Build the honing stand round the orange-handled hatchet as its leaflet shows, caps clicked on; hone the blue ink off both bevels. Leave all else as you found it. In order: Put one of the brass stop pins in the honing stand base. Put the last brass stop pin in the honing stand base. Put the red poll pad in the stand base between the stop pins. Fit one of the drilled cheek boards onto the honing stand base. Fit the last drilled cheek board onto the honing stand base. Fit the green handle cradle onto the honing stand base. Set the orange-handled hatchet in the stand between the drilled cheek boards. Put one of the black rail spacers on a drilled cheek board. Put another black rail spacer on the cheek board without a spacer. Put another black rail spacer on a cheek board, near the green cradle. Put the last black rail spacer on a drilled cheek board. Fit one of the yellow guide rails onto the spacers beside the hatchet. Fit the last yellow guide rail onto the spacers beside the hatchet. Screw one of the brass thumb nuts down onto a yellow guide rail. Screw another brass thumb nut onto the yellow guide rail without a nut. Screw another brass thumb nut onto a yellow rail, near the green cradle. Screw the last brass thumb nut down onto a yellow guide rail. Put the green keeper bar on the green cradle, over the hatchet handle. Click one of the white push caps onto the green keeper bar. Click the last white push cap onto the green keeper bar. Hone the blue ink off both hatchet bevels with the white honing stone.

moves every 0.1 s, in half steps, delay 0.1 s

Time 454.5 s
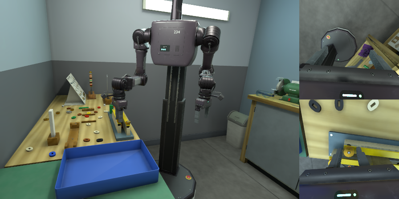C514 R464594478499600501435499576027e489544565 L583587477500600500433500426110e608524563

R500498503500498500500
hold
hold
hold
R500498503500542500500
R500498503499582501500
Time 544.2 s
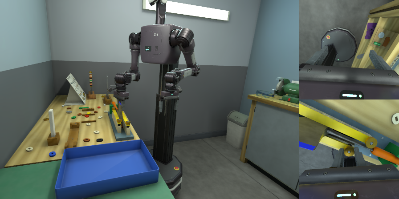C514 R458594527500600500441500581027e471545616 L538587514500600500412500452110e590524587

R501500503500598500500
R501500503500598500500
R499500502500598500500
R499500502500598500500
R499500502500600500500
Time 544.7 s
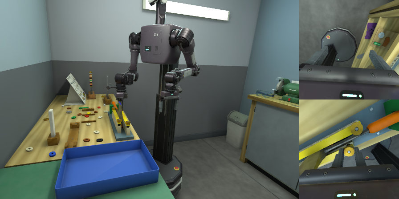C514 R458594527500600500522500598027e468544614 L539587514500600500412500452110e590524587

R499500502500600500500
R501498503500598500500
R501498503500592500511
R501498503500556500500
R501498503500510500500
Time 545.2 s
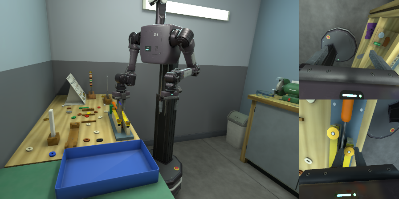C514 R458594527500600500586500551027e464544610 L538587514500600501412500452110e590524587

R501498503500458500500
R499500502500418500500
R499500502500402500500
R502498501500400500500
R502498501500402500500
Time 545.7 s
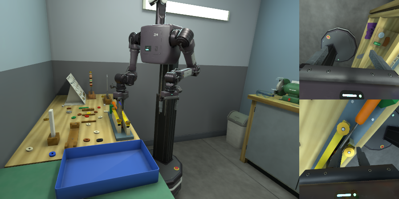C514 R458594527500600500524500597038e467544613 L538587514500600500412500452110e590524587

R501500503500402500500
R501498503498400499500
R502498501498402499462
R502500501500402500500
R501500503500408500500
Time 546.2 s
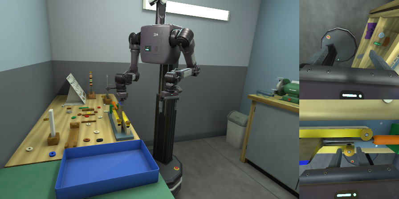C514 R458594527500600500436500577029e471545616 L539587514500600500412500452110e590524587

R499498502500444500500
R500498500499482502500
hold
hold
hold
hold
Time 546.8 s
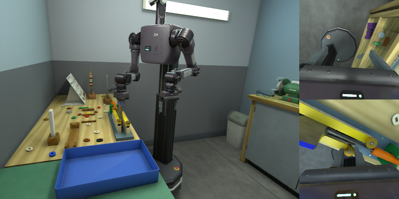C514 R458594527500600500424500565027e472545616 L538587514500600500412500452110e590524587

R500498500500542500500
R499498502500584500500
R499498502500600500500
R499498502500602500500
R499498502500600500500
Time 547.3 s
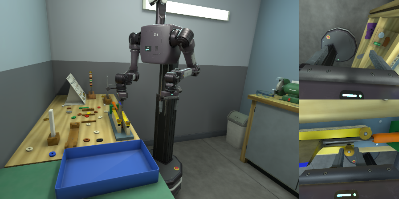C514 R458594527500600500483500599027e469544615 L539587514500600500412500452110e590524587

R499498502500600500500
R499498502500600500500
R499498502500598500500
R498498504500598500500
R498498504500592500511
